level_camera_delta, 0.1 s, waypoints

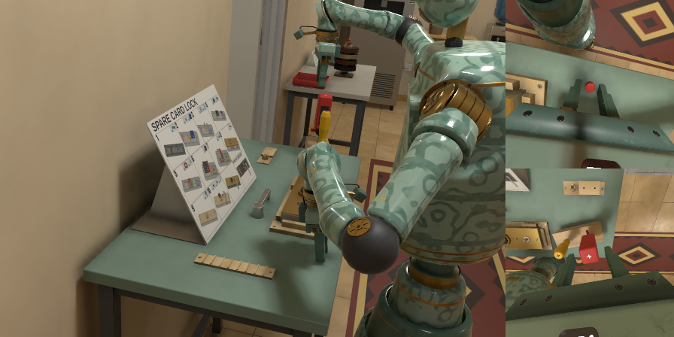R 239 345 1620, 0 100 0, 1 0 100, 54. L 200 596 1012, 15 99 -4, -25 0 -97, 30. Base. Camera 613, 3 37 93, 100 -8 0

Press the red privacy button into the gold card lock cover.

R500501500501500500500 L500500500500500501479 B500499500
